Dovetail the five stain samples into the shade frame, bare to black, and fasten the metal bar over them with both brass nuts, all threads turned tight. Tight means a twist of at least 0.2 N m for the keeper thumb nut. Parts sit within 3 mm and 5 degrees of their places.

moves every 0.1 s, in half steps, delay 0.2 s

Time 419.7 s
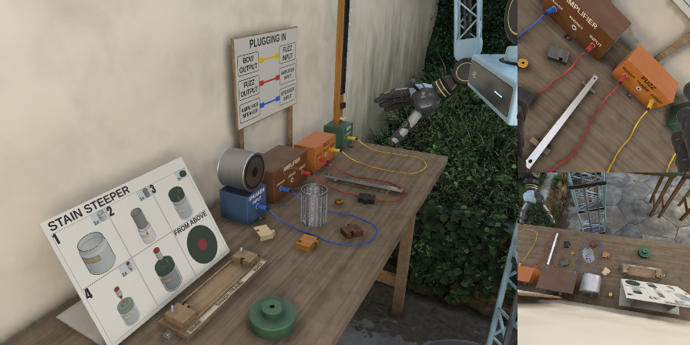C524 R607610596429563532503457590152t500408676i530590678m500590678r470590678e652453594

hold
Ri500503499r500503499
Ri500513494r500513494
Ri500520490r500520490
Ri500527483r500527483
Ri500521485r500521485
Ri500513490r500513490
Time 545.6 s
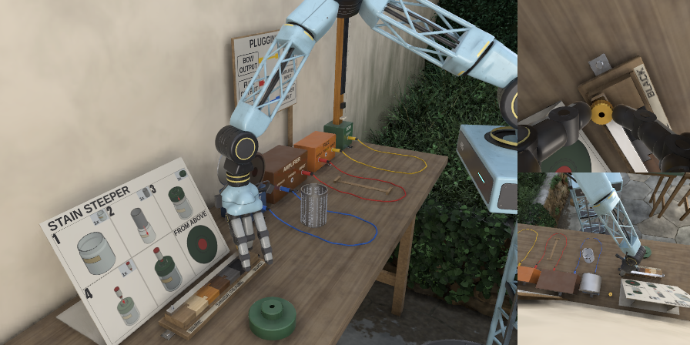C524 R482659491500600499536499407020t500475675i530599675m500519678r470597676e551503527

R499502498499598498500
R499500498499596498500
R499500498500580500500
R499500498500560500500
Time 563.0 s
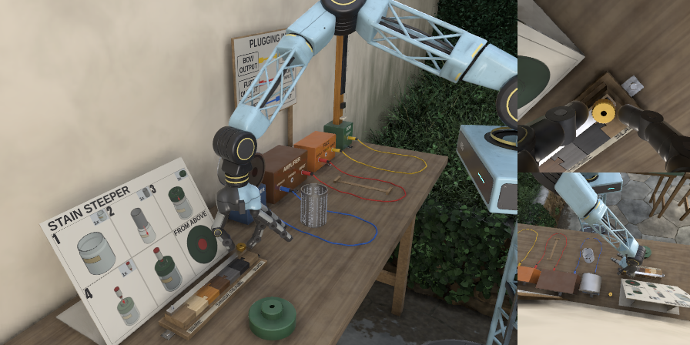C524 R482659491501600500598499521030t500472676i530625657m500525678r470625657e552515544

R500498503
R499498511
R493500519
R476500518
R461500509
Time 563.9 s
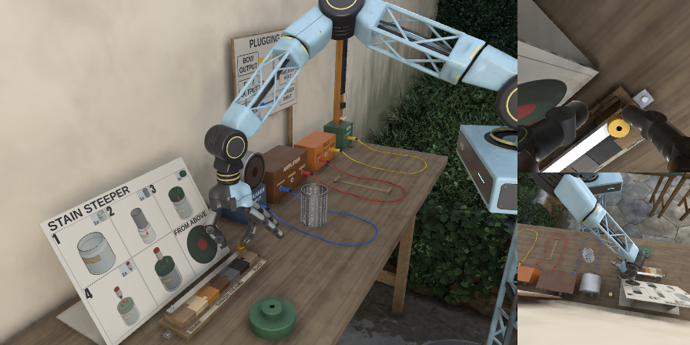C524 R476659495501600500598499521035t500472676i530625657m500530679r470625657e552518544

R509500467m500494499
R502500467m500492498
R493500470m500490498
R492500475m500489498
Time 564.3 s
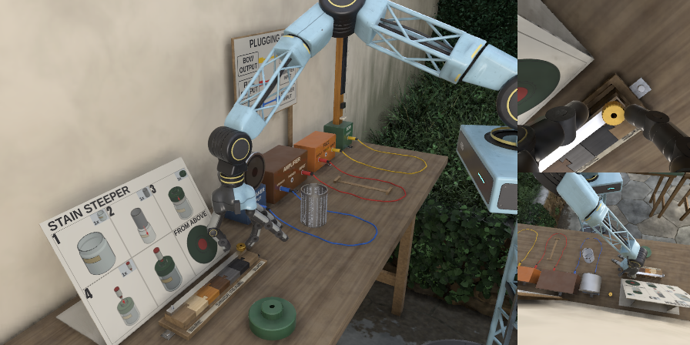C524 R479659490501600500598499521037t500472676i530625657m500532679r470625657e551516542

R514500486m500488497
R539500496m500490497e512482508
R553498508m500497499e520476517
R548498517m500504501
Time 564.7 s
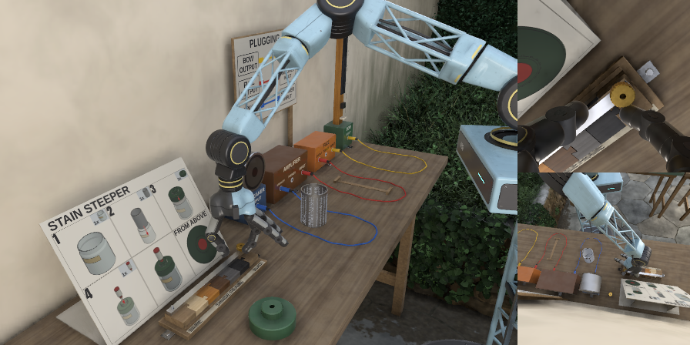C524 R479660485501600500598499521029t500472676i530625657m500524678r470625657e550516539

R521500519m500505502
R494500518
R484502524m500502501
R484502531
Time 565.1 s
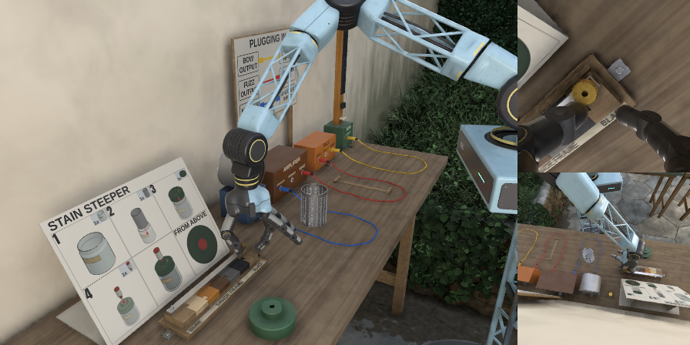C524 R488659487500600500598500521030t500471676i530625657m500524678r470625657e553512542

R494502539t500503499m500501500
R501502541
R508502535t500507498
R511504525t500509498
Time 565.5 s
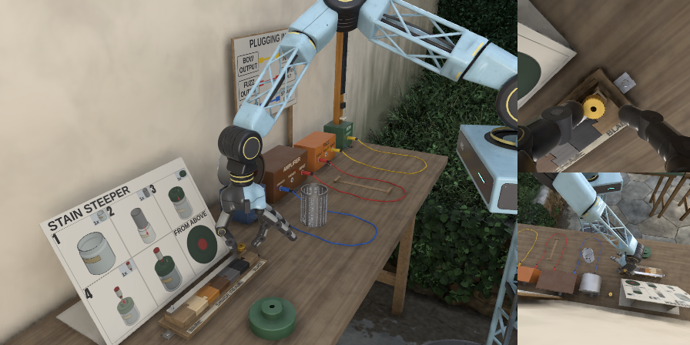C524 R485659491500600500598500521035t500467677i530625657m500525678r470625657e554513545

R494502505t500509498
R475502489
R475500479
R487500475t500501500
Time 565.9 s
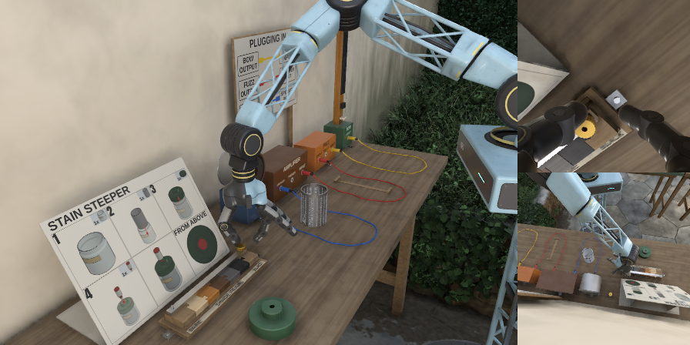C524 R485659497501600500598499520031t500472675i530625657m500526678r470625657e556513547

R496498477t500497501
R503500482
R502500490t500497501
hold
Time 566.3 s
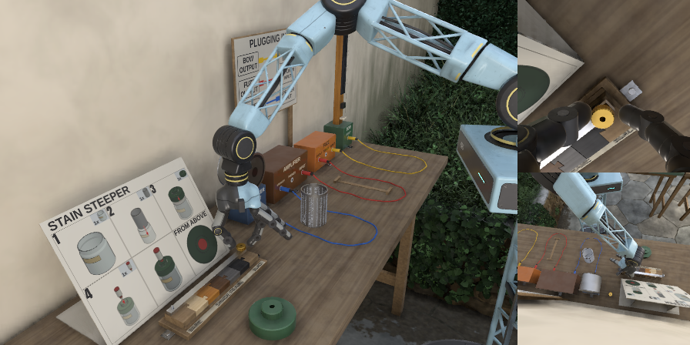C524 R482659492501600500598499521028t500475675i530625657m500526678r470625657e553515544

hold
Rt500499500
Rt500498500m500501500
hold
R500498500
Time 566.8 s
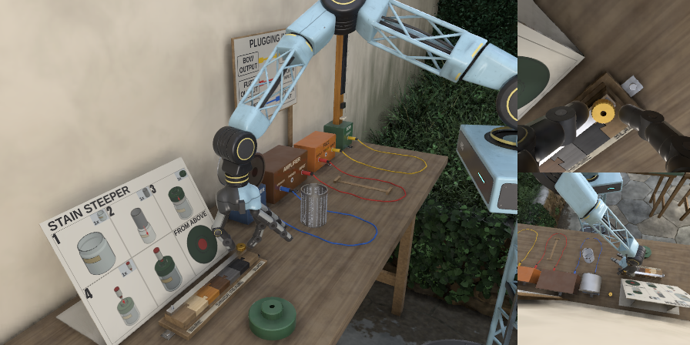C524 R482659491501600500598499521032t500471676i530625657m500527678r470625657e552515543

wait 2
R502502499
R503504500
R501506502
R500504500502500499500
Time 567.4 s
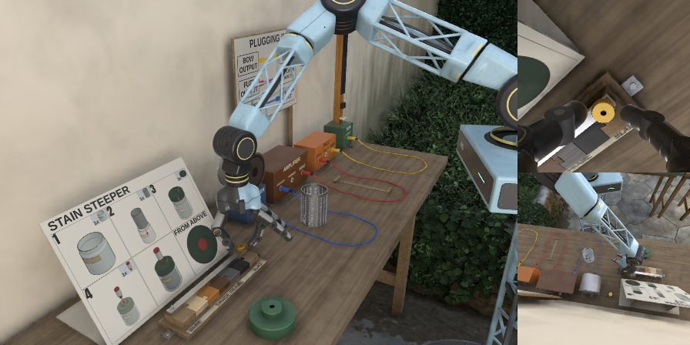C524 R482659491501600500598499521033t500471676i530625657m500527678r470625657e552515543

R500502500
hold
hold
Rt500502500m500497500
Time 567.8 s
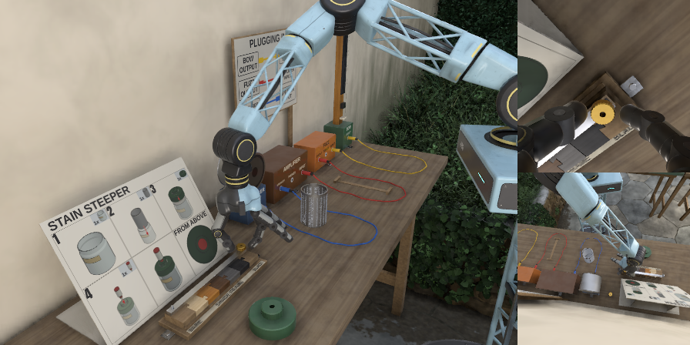C524 R482660491501600501598498521033t500471676i530625657m500527678r470625657e552515543

Rt500505500m500494500
hold
Rt500505500m500494500
Rt500502500m500494500
